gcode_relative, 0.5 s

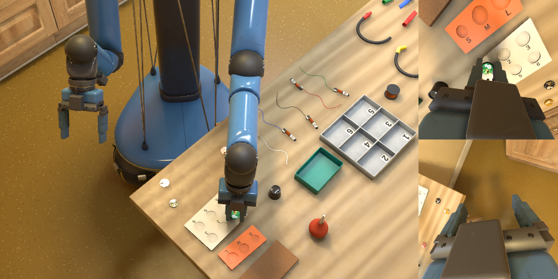R 511 -284 938, 63 -10 -77, -30 -95 -12, 94. L 722 92 824, 19 -3 -98, -19 -98 0, 25. Camera 1318 -63 2156, -53 7 -85, 11 99 2

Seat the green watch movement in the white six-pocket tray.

T1 G91 G1 X0.0 Y-0.1 Z0.0
T2 G91 G1 X2.4 Y-0.1 Z-2.8 A0.0 B0.0 C0.0 S39.7
